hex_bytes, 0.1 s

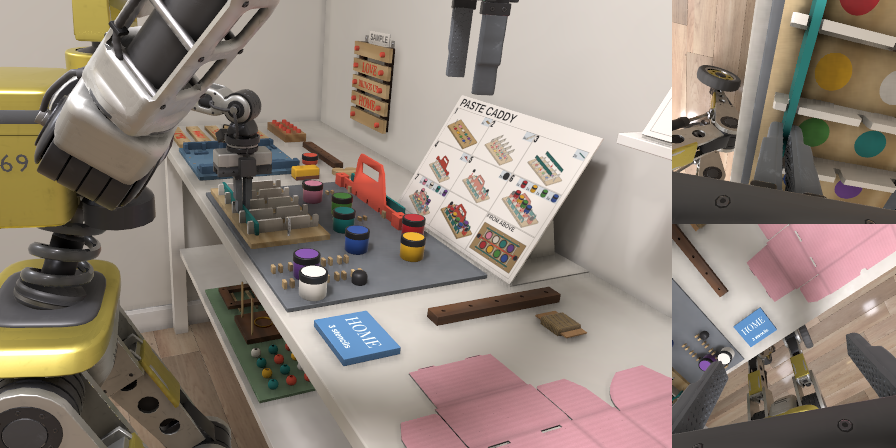R 145 79 648, 0 100 0, 4 0 -100, 110. L -172 442 1182, 0 100 0, 92 0 40, 5. Base. Camera 487, 2 37 93, 100 -6 0

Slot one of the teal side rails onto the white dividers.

800800800800800800000800800800800800800D16800800800
